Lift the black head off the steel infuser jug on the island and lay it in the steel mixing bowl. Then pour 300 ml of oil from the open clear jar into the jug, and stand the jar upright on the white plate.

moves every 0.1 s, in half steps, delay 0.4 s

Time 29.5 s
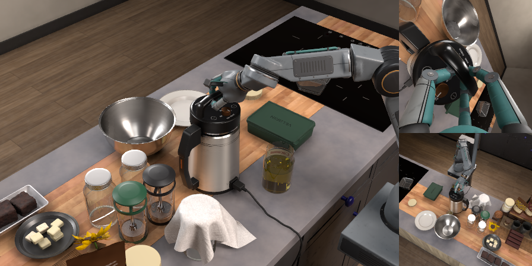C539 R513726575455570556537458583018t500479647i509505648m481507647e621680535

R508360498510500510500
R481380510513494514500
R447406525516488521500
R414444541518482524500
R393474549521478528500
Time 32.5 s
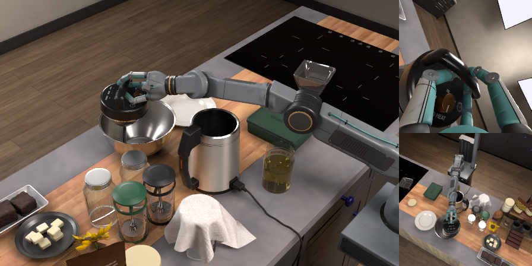C539 R442740602405520523510449586015t500485644i509507648m485514646e577732562

R508490498
R508488498
R508488498
hold
hold
hold
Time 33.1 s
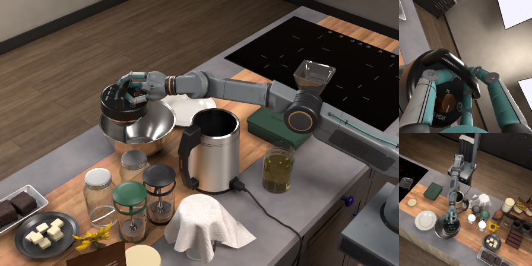C539 R442740602405520523510449586015t500485644i509507648m485514646e577732562

R507496500
R508500498
R508504498
R508504498
R508504498
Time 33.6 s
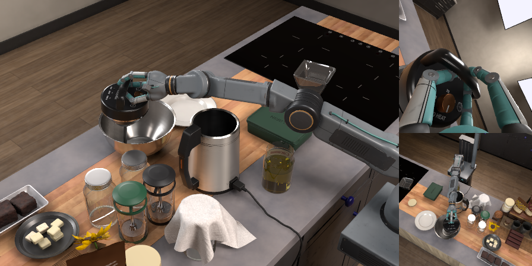C539 R442739601405520523510449586015t500485644i509507648m485514646e577731562

R507504500
R505504499
R504504500
R505504499
R507504500
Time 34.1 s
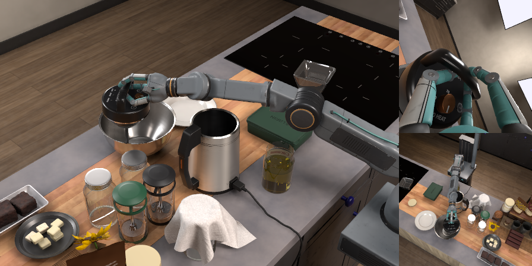C539 R443741601405520523510449586015t500485644i509507648m485514646e578729562

R505492499
R504492500
Rt500492505m495490502
Rt500488506m493486502
Rt500486506m493485501
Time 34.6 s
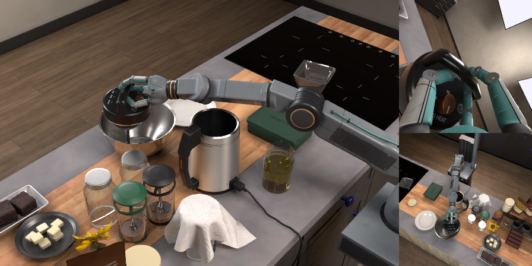C539 R443743601405520523510449585015t500485644i509507648m486515646e578729562

Ri491495495m498495500
Rt500500499i495497497m504507499
Rt500510495m506512498
R503502499t500518491m504508499
R504496500t500521489m503508499
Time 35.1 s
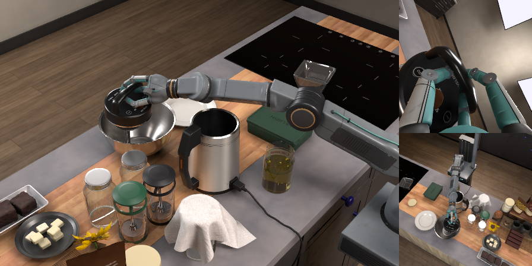C539 R443742601405520523510449585016t500474650i501501643m479502648e578729562

Rt500518490m503506500
Rt500511494
Rt500504500m501499501
Rt500497504m500494501
R508486498t500490507m500490500
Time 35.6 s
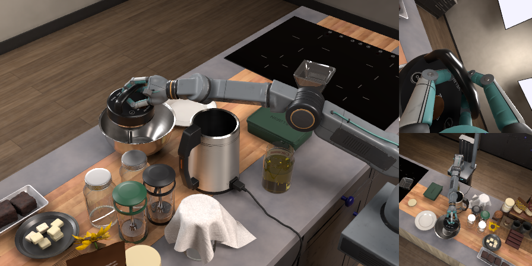C539 R443743601405520523510449586009t500486643i497499641m484511646e578730562

R510484499t500493503m500497499
R511478497t500492501m502500498
R515474497t500496498m503506498
R520472502496502500500t500499498m503510499
R523476508491502499500t500503497m502514500
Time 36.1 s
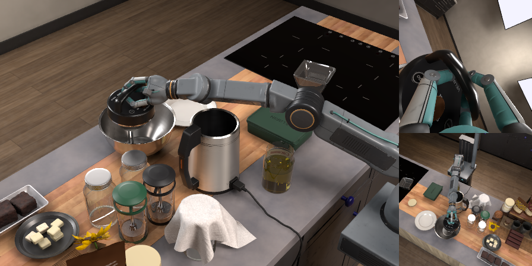C539 R442742601405520523510449585010t500483647i497499641m483509647e578730562

R528480523484504500500t500507498m501517501
R532486537475506499500
R536490546467506502500
R539490552462508501500
R543492554460508502500
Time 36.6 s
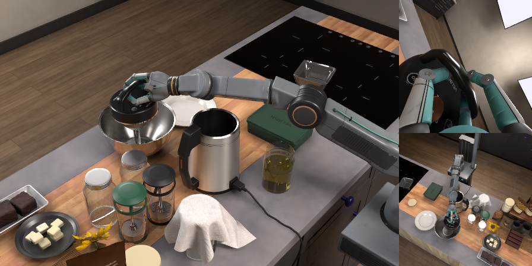C539 R444739601405520523511451586012t500479645i497498641m485509645e579726561

R544494553460508502500t500496503m498490501
R541498549460508502500t500494504m498482500
R539500545458508501500t500493505m500480500
R536502541457508503500m502481498
R537504540457510503500t500501500m503491498
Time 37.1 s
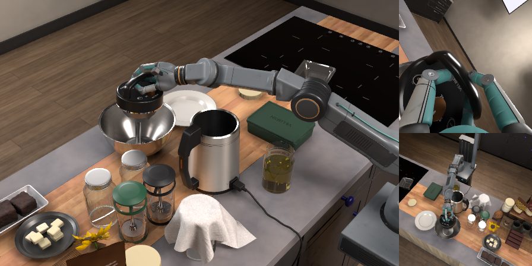C539 R450738612406525523516473595013t500484644i497499641m485519646e582724567

R538504534457510503500t500506497m502506500
R537506528457508503500t500510493m501513501
R534510522462508506500t500510492m500513501
R532508516466506503500t500508492
R526504508473504503500t500502496m496508500
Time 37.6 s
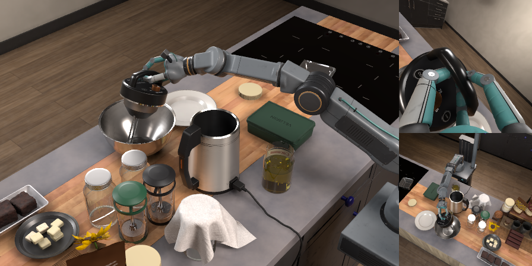C539 R457739622407531520522504597014t500476650i497498641m483495646e586723573

R520498502483502502500t500498500m495509500
R513498501490502501500t500493505m493508501
Rt500489509m489506503
Rm487501504
R505492499497500501500
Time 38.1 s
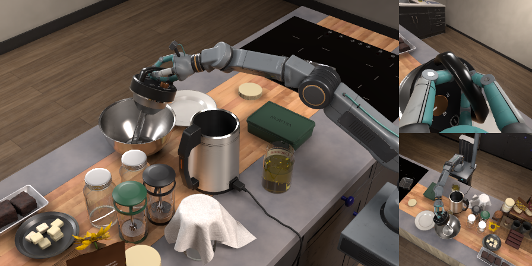C539 R463742627407534517528530591007t500487641i496499641m486509646e590720576

R505492499
hold
R505496499496502502500
R504500500495504504500
R503506499493506505500
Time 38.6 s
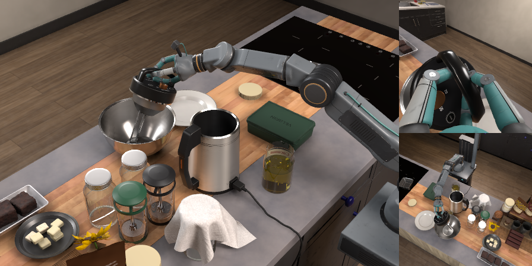C539 R464743627408535516528533590018t500478649i496498641m478514648e590719577

R500510500492508507500
R500512500491508508500
R500514500491510508500
R500514500491510508500
R500514500491510508500
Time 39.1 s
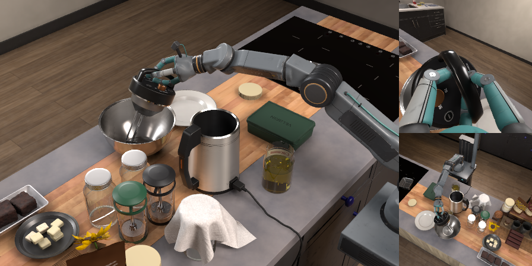C539 R464744627408534517530535589019t500478650i496498641m477514648e590719576

R500512500491508508500
R502508501493506508500
R504502500495504504500
hold
R505494499
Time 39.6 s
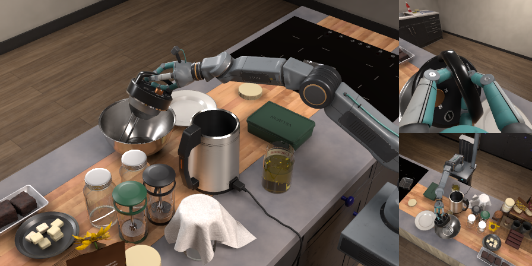C539 R463748628407530522534542584019t500478650i496498641m478514648e589719575

Rt500505495
Rt500504494
Rt500502494
Rt500502494
Rt500501497
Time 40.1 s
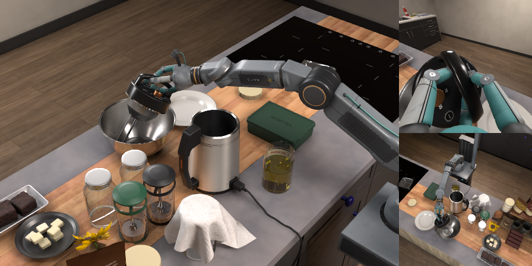C539 R462750628407529524535545582019t500478650i496498641m478514648e589719574

R503492499498500503500t500500501
hold
hold
hold
R505492499
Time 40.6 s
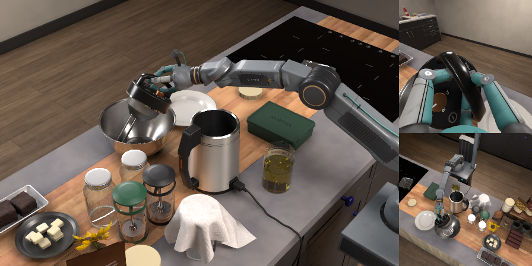C539 R462750628407529524535545582016t500483642i496498641m478515648e589719574

hold
R507492500
R510496499
R514498499496500502500
R517500498
R518500497
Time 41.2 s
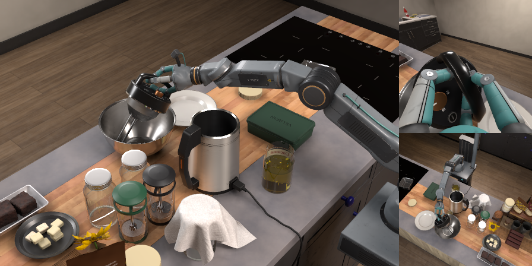C539 R462750628407528524535545582016t500482644i497499641m478515648e589720574

R518500497
R515500497
R513500498496498502500
R508502498
R505502499
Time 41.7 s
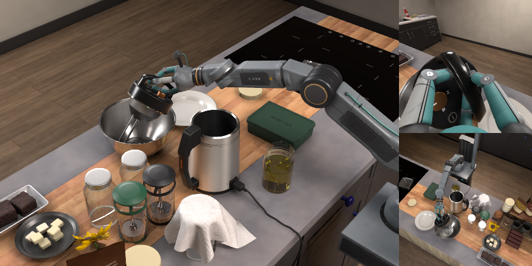C539 R464751628407528524535545582016t500482644i497499641m478515648e590718574

R505502499
R507502500
R509502501
R509502501
R508500502
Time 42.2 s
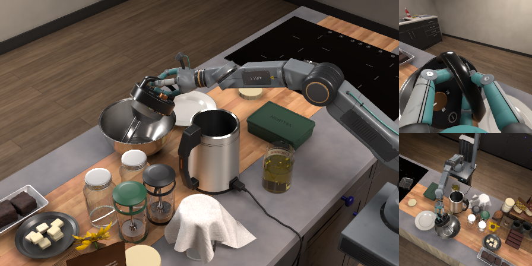C539 R465753627407528523534546582016t500482644i497499641m478515648e591717574

R510502503
R510504503
R509506501t500498503
R503494499t500497504
Rt500497505
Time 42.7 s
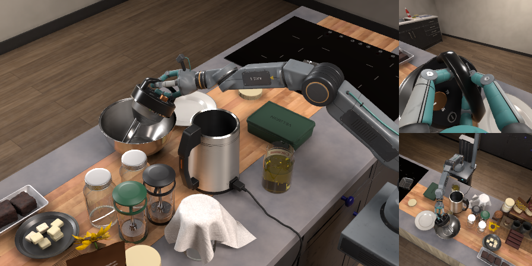C539 R466755628407527523534546582016t500482644i497499641m478515648e591717575

R501494498m498499500
Rt500500501m501498500
Rt500502498m503498500
hold
Rt500501496i505503504m499500500
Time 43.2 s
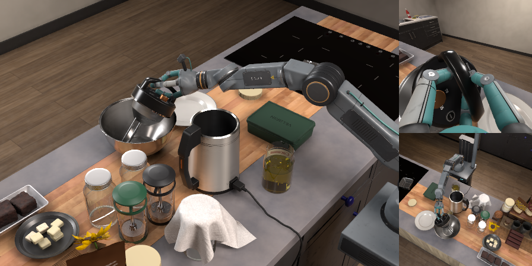C539 R466755628407527523534547582018t500480648i497498641m477514648e591717575

R504496498t500500496i513507505m499501500
R503498499503500499500t500500495i513507504
R504496498t500498498i515509505
Rt500498501i517510505m499500500
Rt500499504i518510505
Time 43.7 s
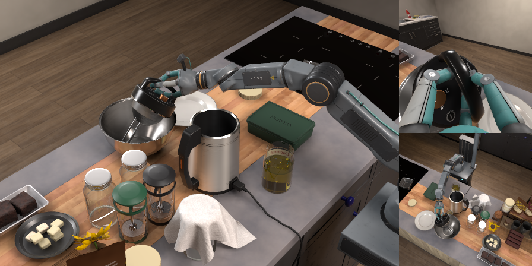C539 R466755628407527523534547582014t500481647i498499642m479512648e591717575

R503498499t500501506i517510503
Rt500505504i516509501
Rt500504504i515509500
Rt500503501i515509499
Rt500500498i516509498
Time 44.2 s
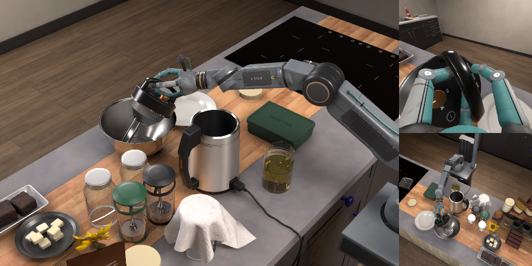C539 R466755628407527523534546582030t500480645i520512650m479513648e591717575

Rt500494496i512507498
Rt500488497
Rt500488496
Rt500494497
Rt500504499i501500499
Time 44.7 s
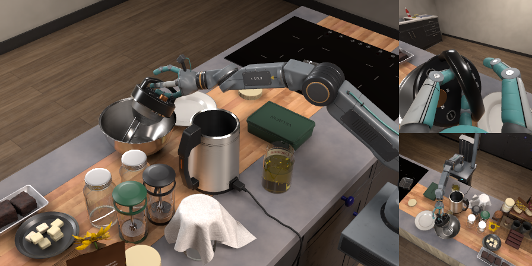C539 R466755628407527523534546582045t500484650i543525650m479513648e591717575

R502498501t500508502
R502500501i501500498
Rt500504501
Rt500502500
hold
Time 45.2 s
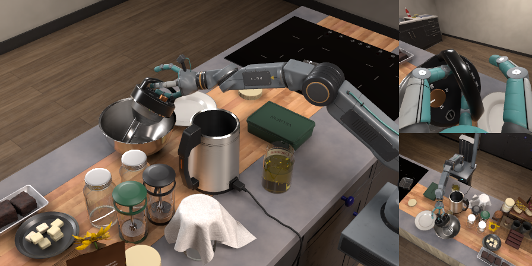C539 R466755628407527523534546582058t500473644i550530649m479513648e591717575

Rt500501500
hold
R501498498501500498500
R502496497502498492500
R503492495504498489500
R507492492505498487500
R509490492505498487500
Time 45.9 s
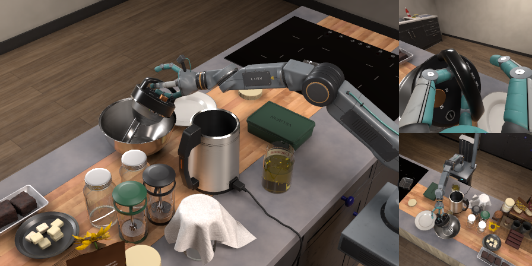C539 R466755628407528523534546582052t500481646i551530647m479512647e591717575

R510490490504498489500
R510492490504500493500
R511496488503500495500
R511496488
R513496489
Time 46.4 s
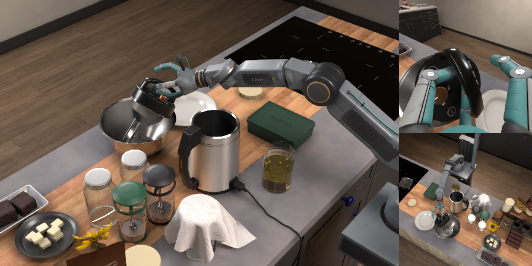C539 R467755626409535523536540584053t500481646i551530647m479513648e591716574

R513494489
R512494491
R512492491
R511490493
R513490494499500502500
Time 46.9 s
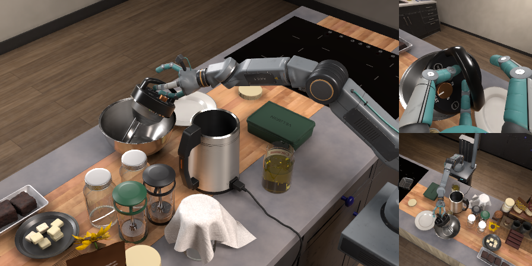C539 R469754624410537523537537585053t500481646i551530647m479513648e592713572

R513490494498500503500
R515490495
R514488496498502503500
R513488498498502503500
R513488498498500503500
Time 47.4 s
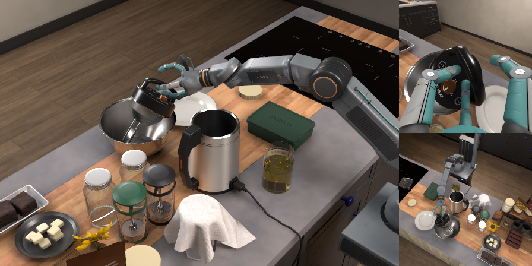C539 R471753622410537523537537585053t500481646i551530647m479513648e594710571

R513488498497500505500
R511488497
hold
R504494500
hold
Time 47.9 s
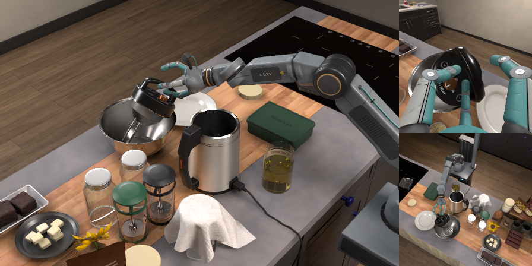C539 R473751622409535523537540584053t500481646i551530647m479513648e596707570

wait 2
R509492496t500478500i485491500m486508499
R520482493501500503500t500466500i495497500m476514499
R539466488500500504500t500458500i508504500m467518499
R557456484500498504500t500461499i524514499m465520499
R584462486502492504500t500470500i525514499m471517499
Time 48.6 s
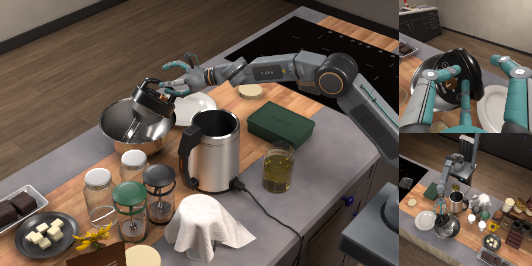C539 R474750622409534523536541584053t500481646i551530647m479513648e597706570

R606478492506484501500t500484500
R625500503510478499500t500492499
R632516507514472496500t500496499
R636526509515470495500t500498499
R637528510515470495500
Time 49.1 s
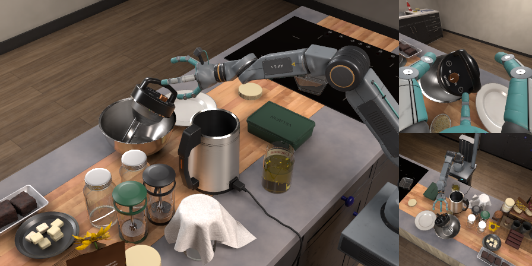C539 R483743619408531522534541584131t500426647i564537647m437537648e605697568

R636530509515470495500
R636530504515468495500
R635532494516466493500
R633532484516466493500
R631532469516466493500
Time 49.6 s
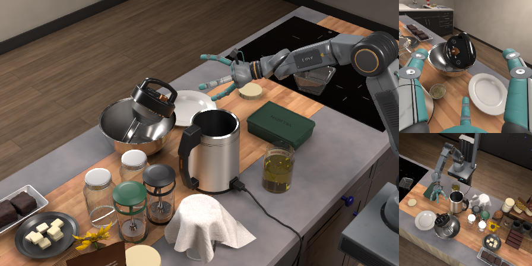C539 R511746621405531507518532593142t500418646i571541646m429541647e622688570

R625534454516466493500
R618532439516466493500
R610532425516466493500
R599530412515466495500
R589530401515466495500
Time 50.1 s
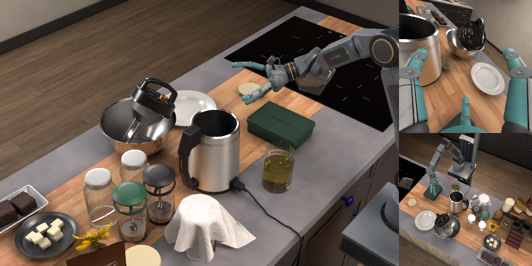C539 R541753619407535489496520598142t500418646i571541646m429541647e635684574

R578530392515468495500
R570528390515470495500
R559524398513474494500
R549520411510478494500
R535516435507484495500
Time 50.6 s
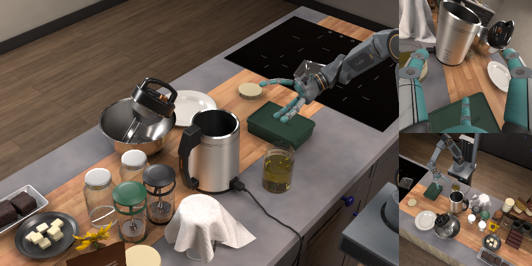C539 R565760603413540472473508596142t500418646i571541646m429541647e645680570

R523510456504488498500
hold
R505502491
hold
hold
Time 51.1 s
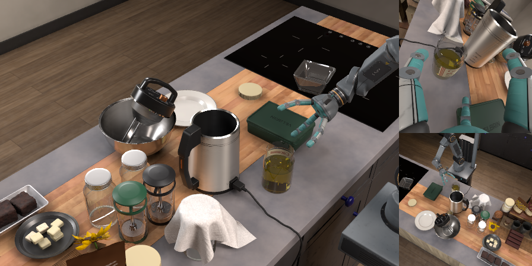C539 R578765582420546461457500590142t500418646i571541646m429541647e650676560

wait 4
R499500502
hold
hold
R500500500
hold
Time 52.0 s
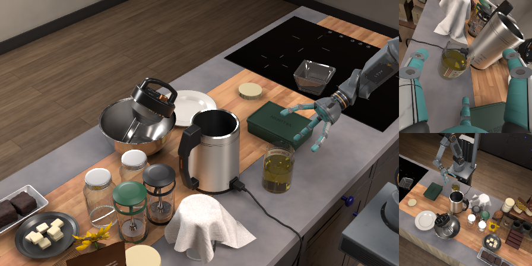C539 R579766579421546459454500589142t500418646i571541646m429541647e650675560

hold
Rt500486493i494497501m504497500
Rt500485492i491495502m507495502
Ri491495502m508495502
Ri491495501m509495501
Ri492496500m508496500
Ri492496500m507496500
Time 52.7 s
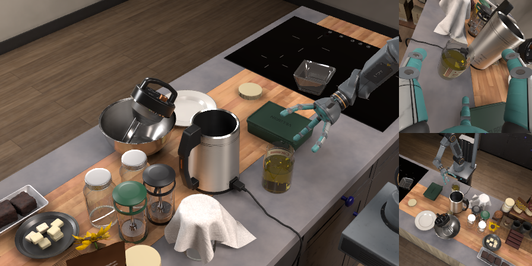C539 R579766579421546459454500589142t500411643i568539647m432540647e650675560

Ri492496499m507496499
Ri493496499m507496499
Ri493496499m507496499
Ri496497499m506497499
hold
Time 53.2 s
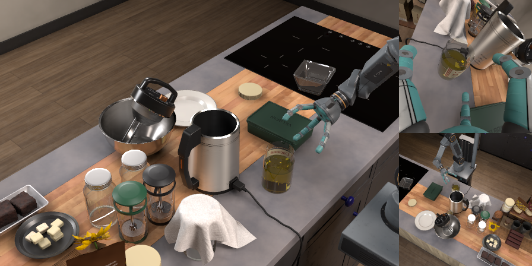C539 R579766579421546459454500589134t500403638i555532648m443533648e650675560

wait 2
R494506499
R488518498
R476536493t500499500
R468552491
R460564489501500498500
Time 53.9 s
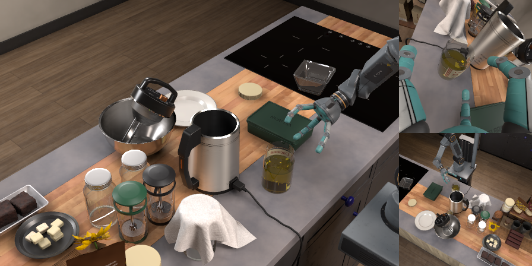C539 R579766579421546459454500589121t500403638i547527647m453528647e650675560

R459566488
R458562485
R461554484
R463544484
R466536483
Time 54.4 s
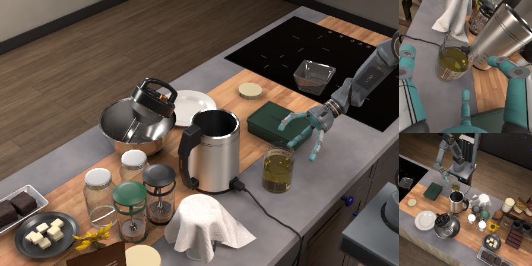C539 R574775578422547459454500589122t500402638i547527647m453528647e644679566

R466532483
R468530484
R473526487
R479520488
R488512493
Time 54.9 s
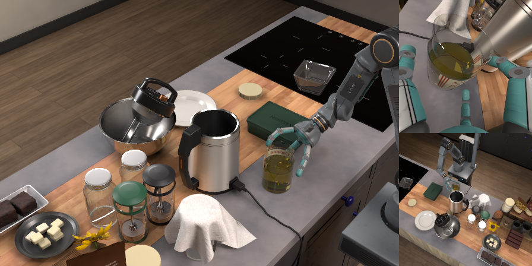C539 R564787574422547459454500589122t500402638i547527647m453528647e631686574

hold
hold
Rt500499500
Rt500502502
Rt500517508
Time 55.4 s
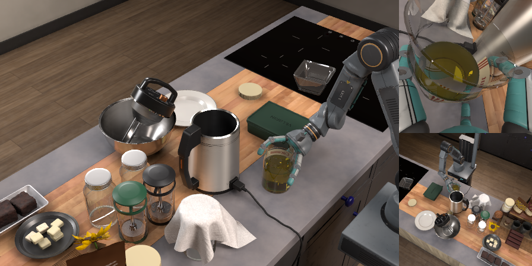C539 R559792571422547459454500589122t500402638i547527647m453528647e626688575

Rt500524511
Rt500520508
hold
Rm500499500
Rm500496500
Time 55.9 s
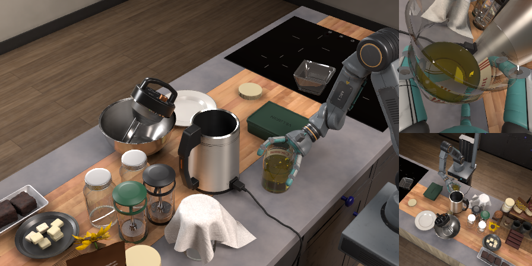C539 R559792571422547459454500589117t500410643i547527647m453528647e626689576

Rm500494500
Rm499492499
Rm500490499
Rm500489499
R500498500498500499500
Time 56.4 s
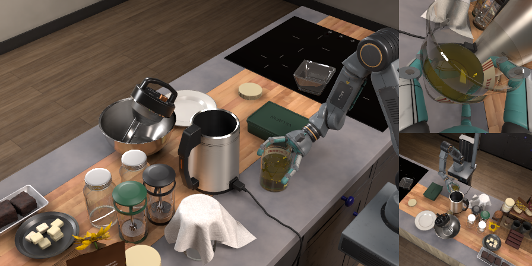C539 R559792571422547459454500589110t500421647i547527647m453529647e626688575

hold
hold
hold
Rt500514502m503503501
Rt500516502m504504501
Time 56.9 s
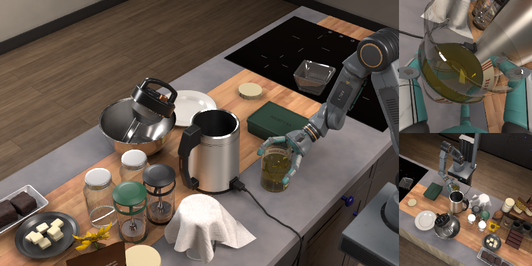C539 R559792571422547460454500589111t500419646i547527647m452526646e626688575

Rt500514502m505504501
Rt500509501m505498501
Rt500509501i499498500m504491501
R502498501t500510501i497496500m503485500
Ri496495500m502480498
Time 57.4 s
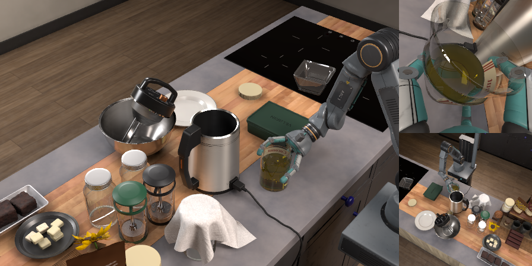C539 R559792571422547459454500589107t500428647i548528647m453532647e626688575

hold
Ri500499500m499495499
Ri500499500m499493499
Rm500491499
Ri500497501m500487499
